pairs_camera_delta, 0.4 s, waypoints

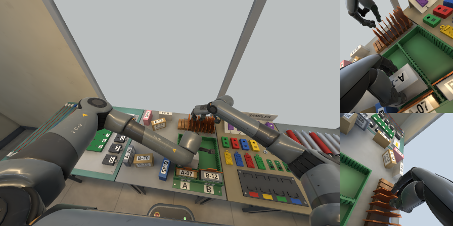R 185 39 750, 9 54 84, -91 -29 29, 13, tips 16 32 124, 25 61 125, 6 61 125, -13 40 67. L 102 231 618, -5 87 49, -14 48 -87, 48, tips 17 -13 123, 26 -78 125, 6 -78 125, -14 -43 57. Base. Camera 742, 0 -69 -73

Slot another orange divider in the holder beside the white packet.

R: position x=-38 y=-31 z=+57 rotation rx=-3.6 ry=-11.0 rz=-10.1 grip=-1 thumb thumb_x=+0 thumb_y=+0 thumb_z=+0 index index_x=+0 index_y=+0 index_z=+0 middle middle_x=+0 middle_y=+0 middle_z=+0 ring ring_x=+0 ring_y=+0 ring_z=+0 | L: position x=-1 y=-1 z=+1 rotation rx=+0.0 ry=+0.1 rz=-0.3 grip=-15 thumb thumb_x=+2 thumb_y=-14 thumb_z=-1 index index_x=-1 index_y=+7 index_z=-1 middle middle_x=+0 middle_y=+7 middle_z=-2 ring ring_x=+0 ring_y=+0 ring_z=+0 | base forward=+0 left=+0 turn_left=+0.0
